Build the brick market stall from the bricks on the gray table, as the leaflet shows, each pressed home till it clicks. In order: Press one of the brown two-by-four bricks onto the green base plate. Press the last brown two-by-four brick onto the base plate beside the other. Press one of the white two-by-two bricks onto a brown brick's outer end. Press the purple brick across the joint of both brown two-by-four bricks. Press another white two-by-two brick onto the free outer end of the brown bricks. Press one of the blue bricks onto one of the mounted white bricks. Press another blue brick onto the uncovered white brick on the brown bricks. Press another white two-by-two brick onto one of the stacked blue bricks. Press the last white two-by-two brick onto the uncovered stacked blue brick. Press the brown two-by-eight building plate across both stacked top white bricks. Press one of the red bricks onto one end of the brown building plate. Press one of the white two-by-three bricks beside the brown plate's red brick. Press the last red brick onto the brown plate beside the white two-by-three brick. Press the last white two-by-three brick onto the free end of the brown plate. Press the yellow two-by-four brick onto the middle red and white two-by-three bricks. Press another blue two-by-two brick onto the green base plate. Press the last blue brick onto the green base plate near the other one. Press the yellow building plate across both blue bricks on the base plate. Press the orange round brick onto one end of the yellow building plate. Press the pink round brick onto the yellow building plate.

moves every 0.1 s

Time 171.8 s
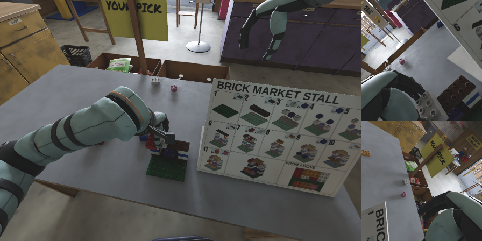C549 R541535334500600500450500587052t513507604i518571605m503571605e606535289 L487589311510599489483490402042t513489605i518435606m503434605e412575283

L497497501494498495500
L498498500497499497500
hold
hold
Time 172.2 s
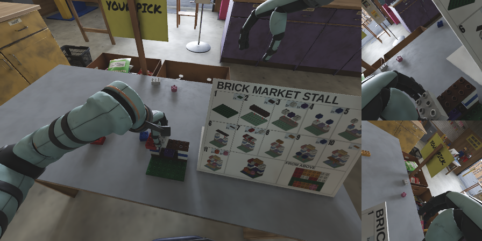C549 R541535334500600500450500587052t513507604i518571605m503571605e606535289 L487589311514598484484487402042t513489605i518435606m503434605e411577282

L499503499500499501500
L499506500
L499505500
L499502499500500501500
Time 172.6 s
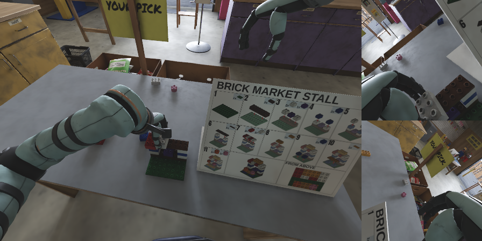C549 R541535334500600500450500587052t513507604i518571605m503571605e606535289 L487591311514598484485486402042t513489605i518435606m503434605e412578282

L500500498
L501500497
L501500496
L501500496501500500500
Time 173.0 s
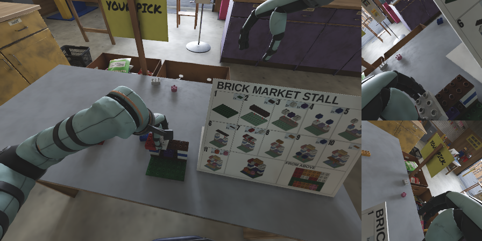C549 R541535334500600500450500587052t513507604i518571605m503571605e606535289 L487591311513598485485487402042t513489605i518435606m503434605e412578282

L502500495504500503500
L502501495508501507500
L503501495510501508500e508498504
L503502495509500508500e508499504
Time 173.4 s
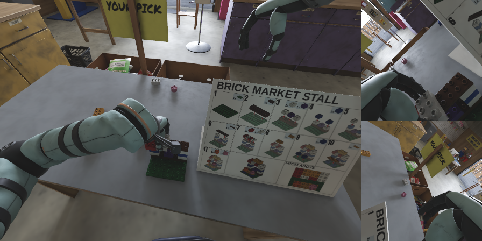C549 R541535334500600500450500587052t513507604i518571605m503571605e606536289 L488592310503600497485497401042t513489605i518435606m503434605e414576284

L501504496505500505500
L500506498
L500509498
L500511498
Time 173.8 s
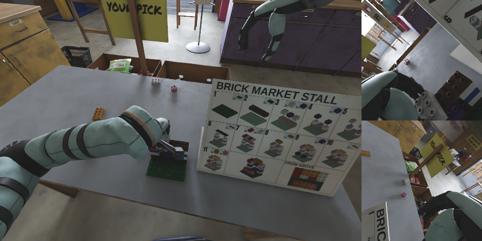C549 R541535334500600500450500587052t513507604i518571605m503571605e606536290 L488593310500600501486501401042t512488605i518435605m503434605e415576285

L500511498
L500510498
hold
hold
L500503498500500500500t502478496i499514498m500507499
